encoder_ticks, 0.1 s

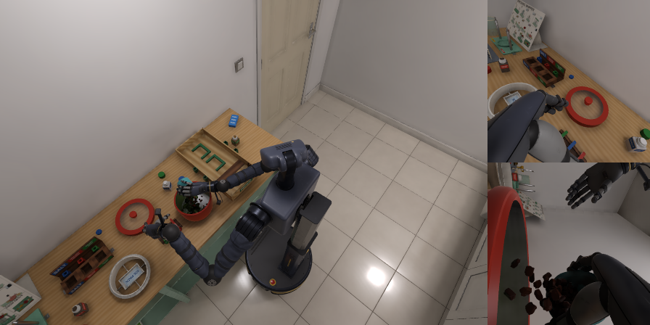R joints 39 0 -70 90 -37 -32 20, 554 221 199, 91 22 -34, -1 85 53, 86, tips 23 -6 125, 22 95 125, 0 95 129, -19 89 124, -43 72 111. L joints 8 44 31 123 44 -94 77, 488 452 293, 55 -46 -70, -52 -84 15, 96, tips 15 12 123, 21 -106 124, 4 -106 125, -13 -107 122, -28 -104 102. Torso joints 800. Base. Camera -187 502 1501, 38 -40 -84, -78 -63 -5
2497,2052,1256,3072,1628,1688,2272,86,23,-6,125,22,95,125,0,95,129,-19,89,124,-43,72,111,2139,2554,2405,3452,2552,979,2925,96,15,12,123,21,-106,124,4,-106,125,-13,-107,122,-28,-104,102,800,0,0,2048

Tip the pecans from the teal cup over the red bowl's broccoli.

2463,2047,1265,3060,1496,1732,2280,71,14,29,127,21,85,126,2,83,129,-16,75,123,-35,63,111,2138,2554,2406,3453,2552,979,2925,96,15,12,123,21,-106,124,4,-106,125,-13,-107,122,-28,-104,102,800,0,0,2048
